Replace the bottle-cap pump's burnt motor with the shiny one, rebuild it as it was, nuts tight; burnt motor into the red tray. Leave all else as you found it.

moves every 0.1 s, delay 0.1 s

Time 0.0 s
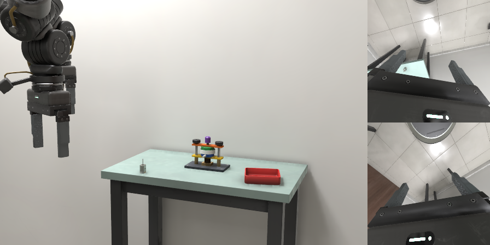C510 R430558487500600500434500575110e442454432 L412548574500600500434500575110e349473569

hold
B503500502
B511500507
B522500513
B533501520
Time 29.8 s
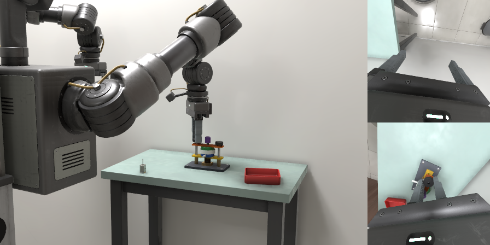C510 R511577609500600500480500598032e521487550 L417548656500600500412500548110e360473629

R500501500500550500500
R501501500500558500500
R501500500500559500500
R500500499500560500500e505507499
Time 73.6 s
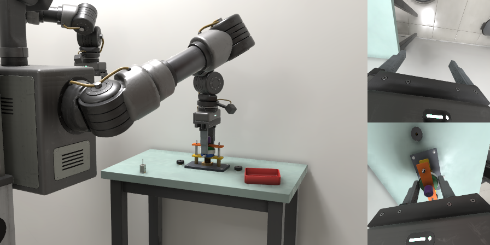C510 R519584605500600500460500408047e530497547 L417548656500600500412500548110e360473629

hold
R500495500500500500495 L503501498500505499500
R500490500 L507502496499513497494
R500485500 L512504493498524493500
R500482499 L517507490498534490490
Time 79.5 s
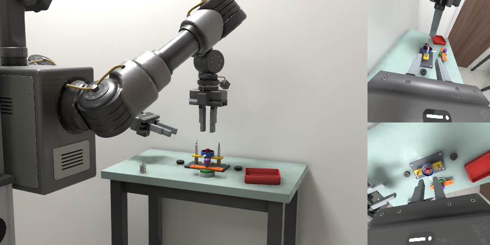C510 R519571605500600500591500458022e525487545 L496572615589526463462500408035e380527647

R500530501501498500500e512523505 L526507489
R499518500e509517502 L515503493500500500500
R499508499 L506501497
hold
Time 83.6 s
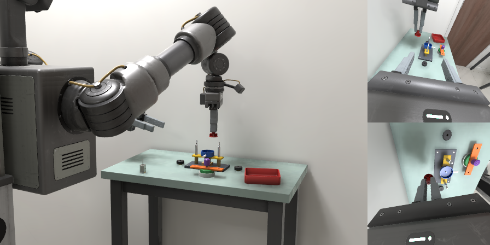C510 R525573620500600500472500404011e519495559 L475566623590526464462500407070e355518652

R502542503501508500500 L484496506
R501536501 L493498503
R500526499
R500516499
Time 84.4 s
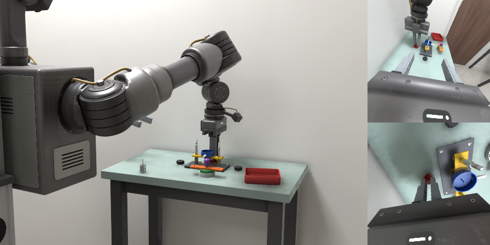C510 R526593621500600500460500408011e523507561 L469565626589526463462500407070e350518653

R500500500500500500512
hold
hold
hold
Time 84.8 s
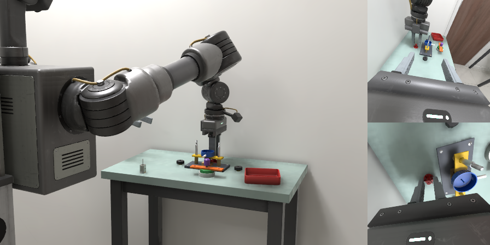C510 R526593621500600500460500408023e523507561 L469565626589526463462500407070e350518653

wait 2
R499494500
R499487500
R499476499
R499469496500500500511
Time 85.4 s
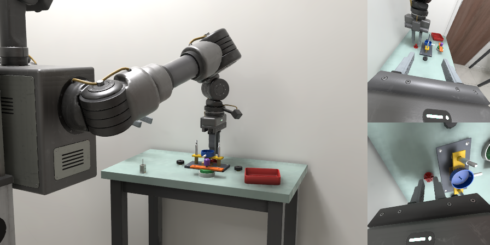C510 R526588621500600500460500408023e522503560 L469565626589526463462500407070e350518652

R496470488
R492478479499500500526e506479480
R489488471e510479474
R487497468500500500512e514486472
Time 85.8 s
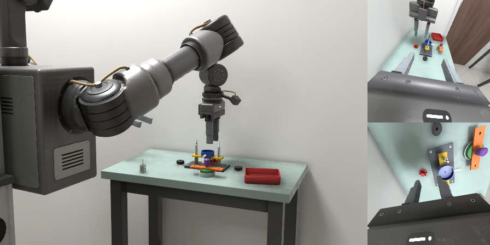C510 R522578613500600500460500408049e525495552 L469565626589526463462500407070e350518652

R490508475e514497480
R494516485
R498518494
R499515499
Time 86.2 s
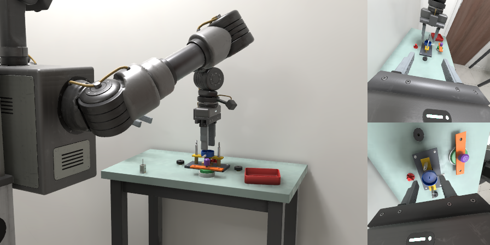C510 R520582605500600501460501408053e529494546 L469564626589526463462500407070e350517653

R500508500
hold
hold
hold
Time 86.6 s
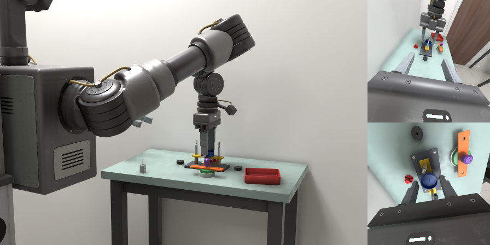C510 R520585605500600500460500408053e530497547 L469565626589526463462500407070e350518653

R500500500500500500483
hold
hold
hold
hold
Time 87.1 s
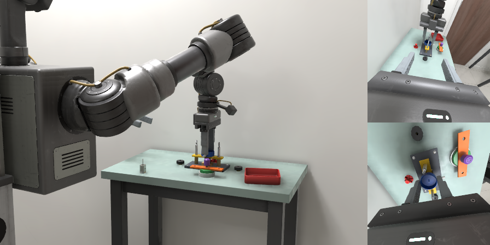C510 R520585605500600500460500408040e530497547 L469565626589526463462500407070e350518653

hold
R500494500500500500495
R500487500
R499477500
R498471499
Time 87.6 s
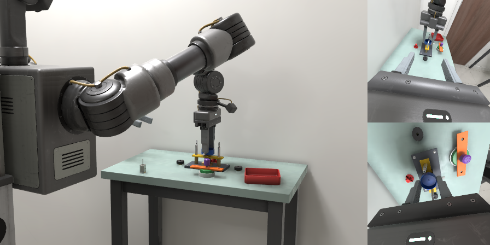C510 R520582605500600500460500408040e529494546 L469565626589526463462500407070e350518653

R494476496
R488485492
R480501485
R473514480e506502493
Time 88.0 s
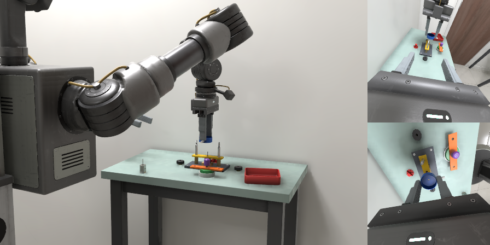C510 R516573603500600501460501408040e529490543 L469565626589526463462500407070e350518653

R467522476
R465524476
R470526479
R477526484
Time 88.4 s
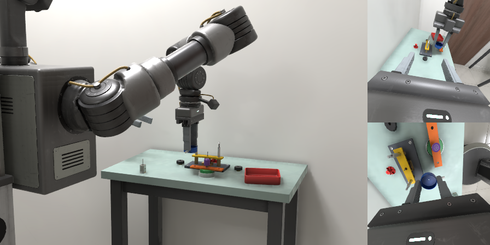C510 R502582593501600501460501408040e531494543 L469565626589526463462500407070e350518653

R487525491
R496522497
R500517500
R500511501
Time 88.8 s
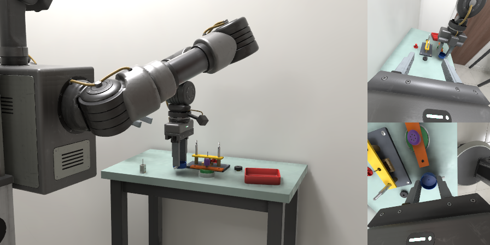C510 R498593590500600500460500408040e533500545 L469565626589526463462500407070e350518653

R500505500
hold
hold
R500500500500500500513
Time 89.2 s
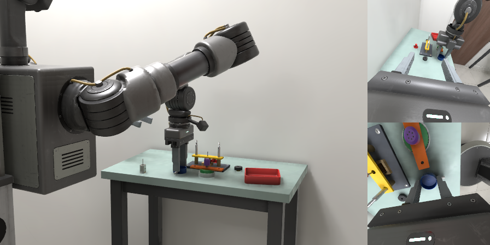C510 R498595590500600500460500408040e533501546 L469565626589526463462500407070e350518653

hold
hold
hold
hold
hold
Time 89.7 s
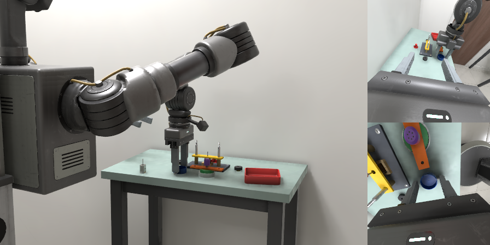C510 R498595590500600500460500408053e533501546 L469565626589526463462500407070e350518653

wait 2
R500493500e497492498
R500484500
R501470500
R503459501500500500495
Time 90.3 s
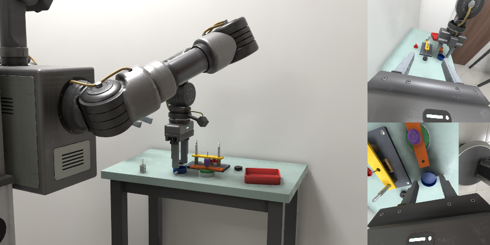C510 R498588590500600500460500408053e532496544 L469565626589526463462500407070e350518653

R510456507
R520460514499500500487e489474491
R532472523e489481498
R539487528500499500494e492494506
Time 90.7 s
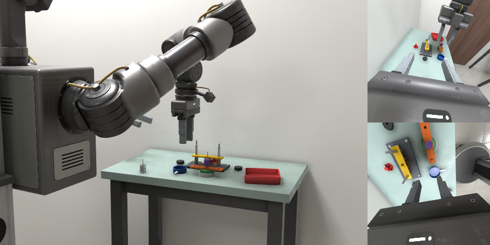C510 R506571596500600500460500408040e528486540 L469564626589526463462500407070e350518653

R538505526
R531520520
R519533512
R509540506
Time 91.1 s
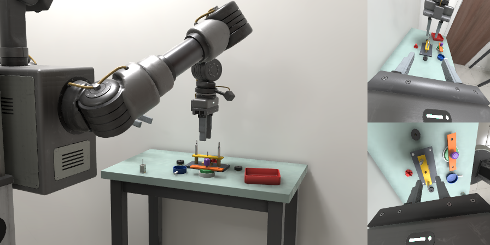C510 R519578605499600500461500408034e528492545 L469565626589526463462500407070e350518653

R502534502
R500523500
R499510500
R500503500
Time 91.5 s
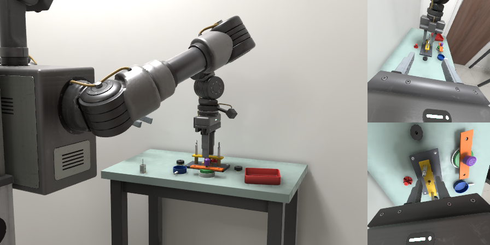C510 R520589605500600500461500408034e530498548 L469565626589526463462500407070e350518652

hold
hold
R500500499500500500466
hold
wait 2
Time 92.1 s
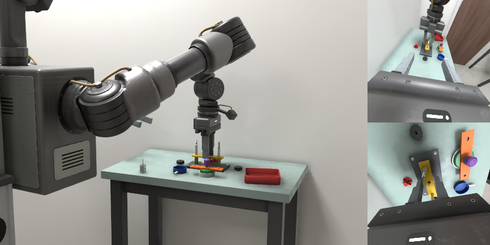C510 R520589605500600500461500408022e530498547 L469565626589526463462500407070e350518653

hold
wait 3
R500493500
R500485500
R499475500
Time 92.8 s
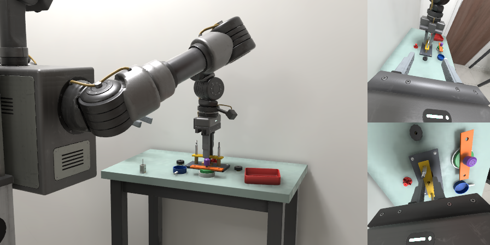C510 R520587605500600500461500408021e530497547 L469565626589526463462500407070e350518653

R499468501e491479495
R500461501
R499459502
R496470506
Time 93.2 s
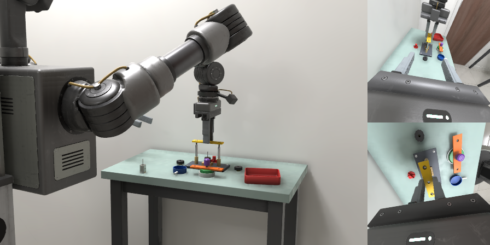C510 R520574605500600500461500408021e527490545 L469565626589526463462500407070e350518653

R493486511
R489508519
R486525525
R484535529500501500500
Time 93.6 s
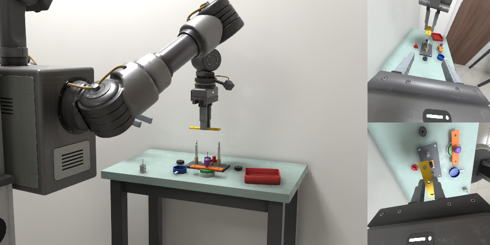C510 R516569611500600500461500408021e521489552 L469564626589526463462500407070e350518652

R482539531
R482539530
R484537527e483524528
R490532517
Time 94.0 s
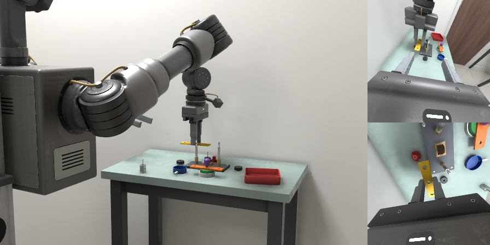C510 R508586624500600500460499408021e514500566 L469565626589526464462500407070e350518652

R496526507
R499518502
R500511500
R500505500
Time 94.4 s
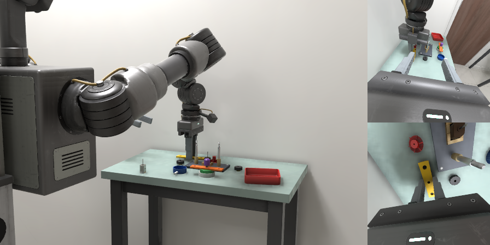C510 R507596627500600500460500408021e513506569 L469565626589526463462500407070e350518652

hold
hold
hold
R500500499500500500513
hold
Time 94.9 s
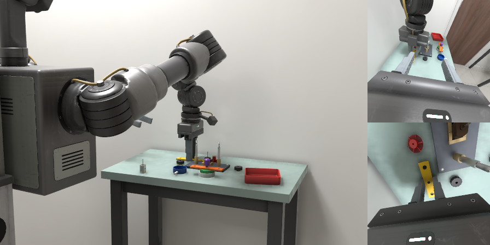C510 R507597627500600500460500408021e514506569 L469565626589526463462500407070e350518652

hold
hold
hold
hold
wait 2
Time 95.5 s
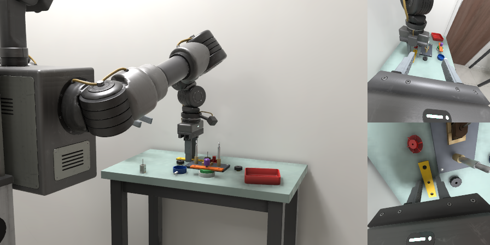C510 R507597627500600500460500408034e514506569 L469565626589526463462500407070e350518652

R500494500
R500486500
R500473500
R501463498
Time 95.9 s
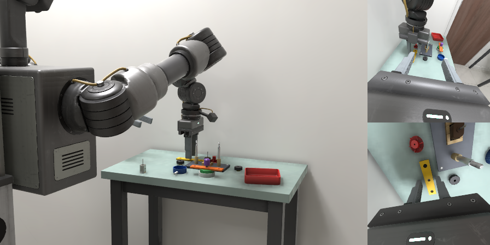C510 R507591627500600500460500408034e513503568 L469565626589526463462500407070e350518652

R504456492
R509457484500500500493
R516465473e513472472
R521476464
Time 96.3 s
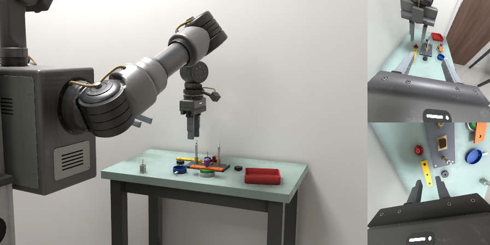C510 R509575623500600501461501408032e514494563 L469565626589526463462500407070e350518652

R522490462499499500500
R520503466
R514520476
R508534486
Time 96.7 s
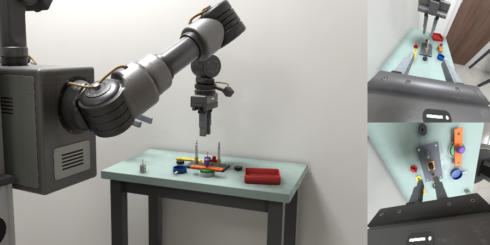C510 R519574607500600500461500408027e526490547 L469564626589526463462500407070e350518653

R504540494
R501540498
R500529500
R500518500
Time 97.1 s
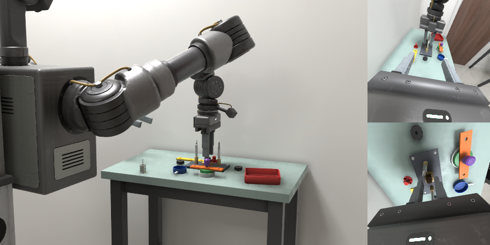C510 R520590605500600500461500408027e530499548 L469565626589526463462500407070e350518653

R500508500e500502501
hold
hold
hold
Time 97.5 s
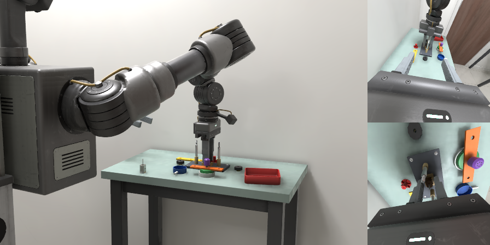C510 R520592605500600500461500408027e530500549 L469565626589526463462500407070e350518653

R500500500500499500473
hold
hold
hold
hold
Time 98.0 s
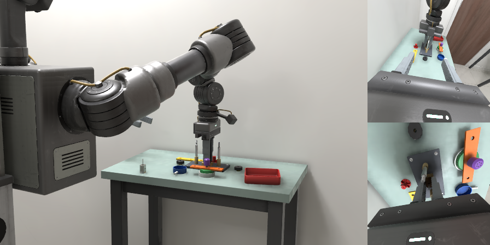C510 R520592605500600500462500407014e530500549 L469564626589526463462500407070e350518652

hold
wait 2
R500494501
R500487501
R500476501
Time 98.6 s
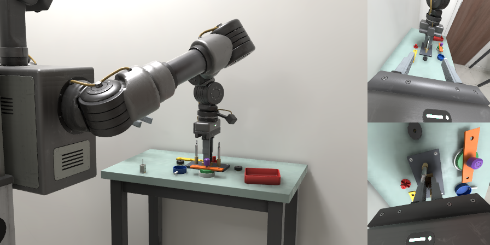C510 R520591605500600499462499408014e530499548 L469565626589526463462500407070e350518653

R500466500
R502457498
R505455495
R512466487e498479482
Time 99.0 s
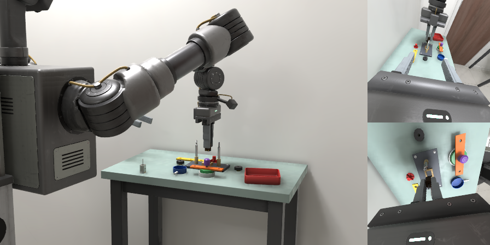C510 R520578605500600500462500407014e528492545 L469565626589526463462500407070e350518653

R521482479e507488476
R530500471e517500471
R535513466e522508468
R538519464e523512466
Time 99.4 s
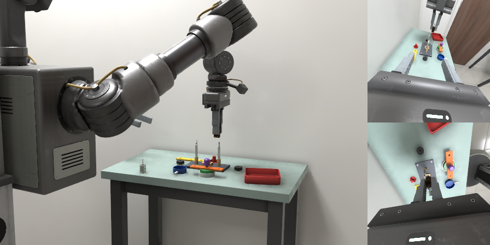C510 R530570595500600500462500407014e534488532 L469564626589526463462500407070e350518653

R537519464e521513466
R536518463e519514466
R536518464e516514468
R533516468e513513472
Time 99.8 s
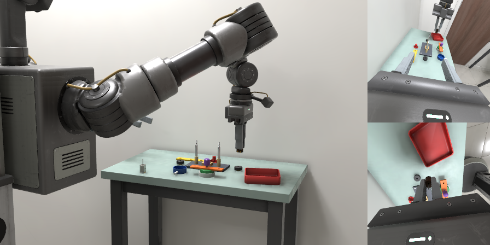C510 R546578579500600500462500407014e542494518 L469565626589526463462500407070e350518652

R528515473e510511477
R518514482
R508512492
R502507498
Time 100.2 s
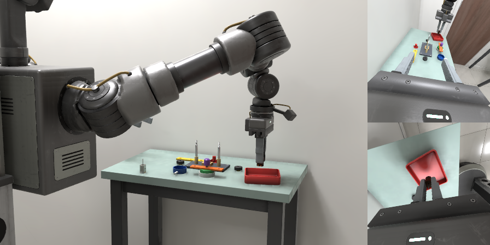C510 R557585569500600500462500407014e545498511 L469564626589526463462500407070e350518652

hold
hold
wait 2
R501504500
R502509499
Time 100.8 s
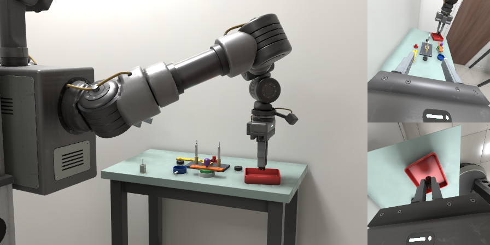C510 R557586569500600500462500407014e545499511 L469565626589526463462500407070e350518652

R502513498
R502514498e506515498
R501512499
R500508499
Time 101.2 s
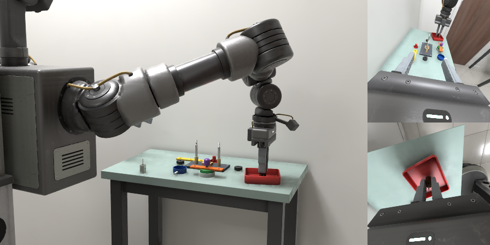C510 R558591568500600500462500407014e547503511 L469565626589526463462500407070e350518652

R499504500
hold
hold
hold
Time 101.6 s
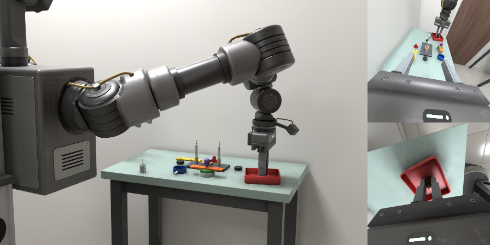C510 R558593568500600500462500407014e548505511 L469565626589526463462500407070e350518652

R500500500500500500513
hold
hold
hold
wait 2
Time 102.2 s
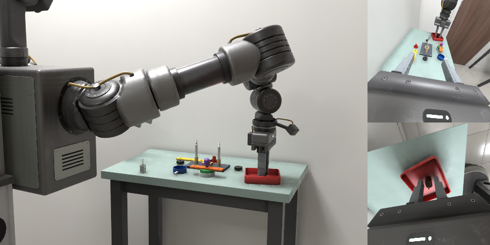C510 R558594568500600500462500407027e548505511 L469565626589526463462500407070e350518652

R500493500
R499485500
R494476502500497500500
R486471503500493500500
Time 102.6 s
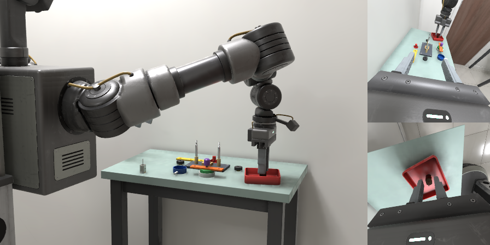C510 R557588569500600500464500407027e547502510 L469565626589526463462500407070e350518652

R474477506500486500500
R463486508500480500500
R457494510500477500500e493488510
R454498511500476500500e492488514
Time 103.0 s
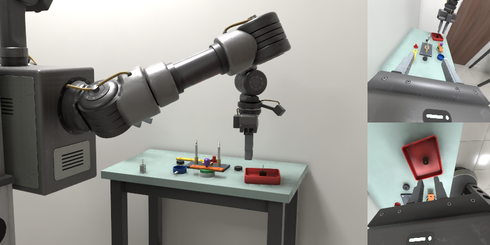C510 R543581572500600500489500401027e544496512 L469565626589526463462500407070e350518652

R453499511500475501500
R453499511500475501500
R454500511500475500500
R454500511500475500500
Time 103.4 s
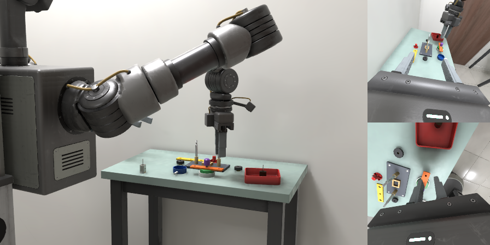C510 R522580577501600500526500404027e540492521 L469565626589526463462500407070e350518652

R453500511499475501500e485489527
R453499511500476501500
R454499510500476500500
R454500510500475500500
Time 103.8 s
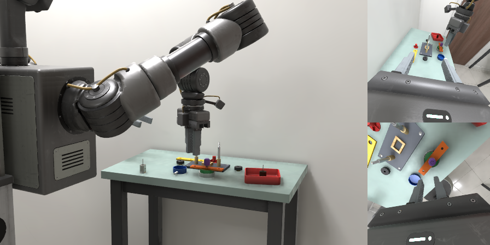C510 R502580581501600500560500420027e533488533 L469565626589526463462500407070e350518652

R455500511500475501500
R454499511500475501500e475491530
R454499511500476501500e472491530
R455500510500477500500
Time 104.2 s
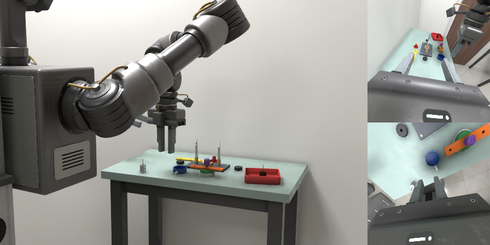C510 R482580586500600500585500447027e522485546 L469565626589526463462500407070e350518653

R462503508500480500500
R472507506500485501500
R485511504500491501500
R495512502
